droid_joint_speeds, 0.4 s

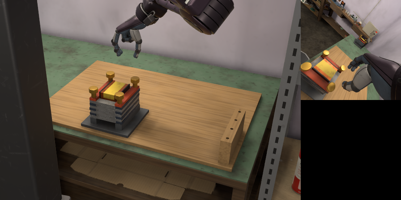R joints 31 38 -51 87 78 -60 -56, 442 -103 206, -1 0 -100, 14 99 0, 36, tips 13 15 104, 20 64 106, 6 64 105, -8 34 56, -18 32 50. Torso joints 931. Base. Camera -607 -414 700, 84 19 -51, 23 -97 1

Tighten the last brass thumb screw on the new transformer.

[0.45, -0.56, -0.46, -1.01, 0.43, -0.50, -1.48, 0.55, 0.000, 0.000, 0.000, 0.000, 0.000, 0.000, 0.000, 0.000, 0.000, 0.000, 0.000, 0.000, 0.000, 0.000, 0.000, 0.003, 0.000, 0.000, 0.000]
